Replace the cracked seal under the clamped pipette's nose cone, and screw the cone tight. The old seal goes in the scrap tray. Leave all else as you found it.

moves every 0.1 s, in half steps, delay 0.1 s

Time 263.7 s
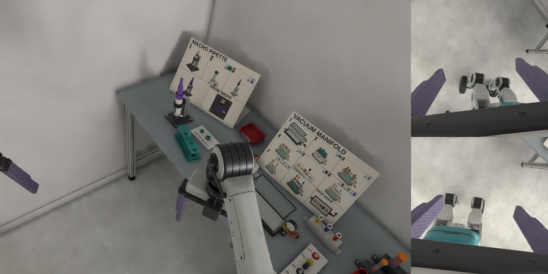C547 R529668332500600500591500459128e545636268 L408683357530594514595470496128e349656296

L478524500499490479500e464558487
L488526501497492479500e467562495
L496526503496496478500e472562502
L505528503496498478500e477562506
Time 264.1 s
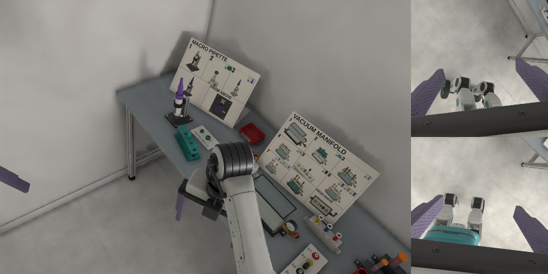C547 R529668332500600500591500459128e545637268 L404688357545588516589454503128e341670294

L517528502497502479500e480564513
L527526500496506480500e487560522
L534522499497508483500e492558530
L543520495496512485500e497554537
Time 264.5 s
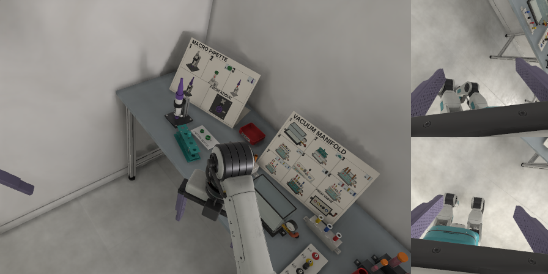C547 R529668332500600500591500459128e545636268 L409695357561578512579438502128e337687298

L551516492498518486500e504550547
L555514487501522489500e509544554
L558510482501528494500e515534559
L559508476503532499500e521522562
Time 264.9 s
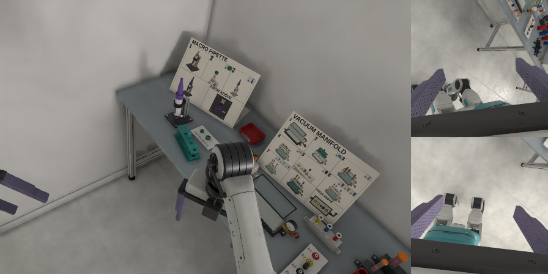C547 R529668332500600500591500459128e545636268 L420698355568573503573432492128e337695306

L557508470504534502500
L555506465506536505500e532506565
Re504496497 L550506462509538509500e534492562
L546506462512538513500e538480555
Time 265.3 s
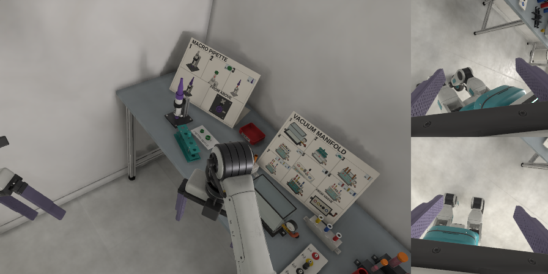C547 R529668332500600500591500459128e545636268 L432699348565575487570435470128e343698320

L540504460513538518500e540468554
L534504463513536520500e539460546
L525504468515532519500e538458537
L519504471515528519500e537456529
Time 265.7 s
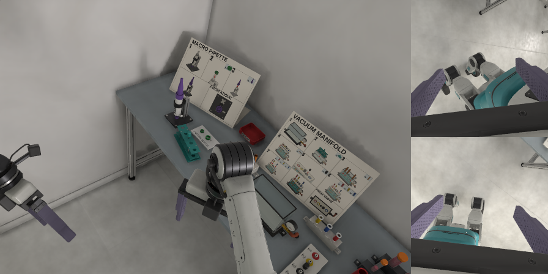C547 R530668332500600500591500459128e545636268 L440700340549585479566448445128e352692332

L513504475514524521500e534452521
L508504479515522523500e532448516
L504502482516520521500e531446509
L500502487516516521500e528448503
